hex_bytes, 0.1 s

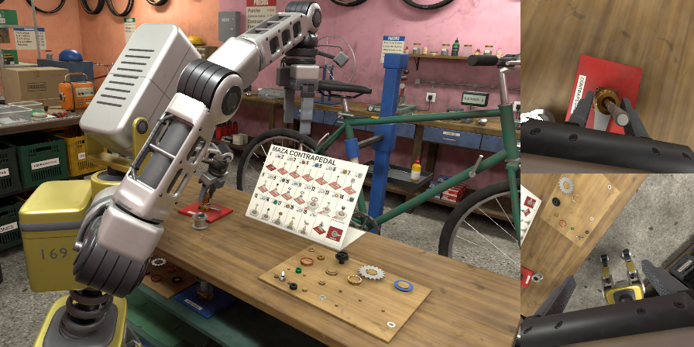R 82 164 874, 0 100 0, 21 0 -98, 110. L -195 591 1528, -35 91 24, 55 -1 84, 44. Base. Camera 661, 1 31 95, 100 -3 0

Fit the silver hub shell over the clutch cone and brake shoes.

8008008008008008000007987FE7B380080080098A800800800
